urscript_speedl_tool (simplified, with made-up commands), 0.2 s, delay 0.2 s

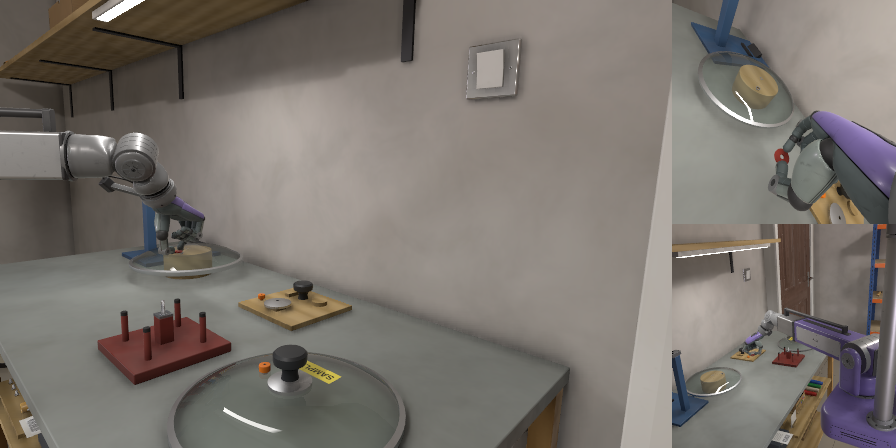R -324 206 866, 0 100 2, 33 -2 94, 0, tips 18 33 104, 19 63 105, 6 33 72, -8 29 66, -17 31 58. Base. Camera 309, 0 15 99, 100 -2 0

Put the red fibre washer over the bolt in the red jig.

speedl(in_tool([-0.144, -0.181, -0.001, -0.02, 0.00, 0.39]), a=5)
rq_move(255)
set_thumb([0.000, 0.000, 0.000])
set_index([0.000, 0.000, 0.000])
set_middle([0.000, 0.000, 0.000])
set_ring([0.000, 0.000, 0.000])
set_little([0.000, 0.000, 0.000])
set_base([0.000, 0.000, 0.00])
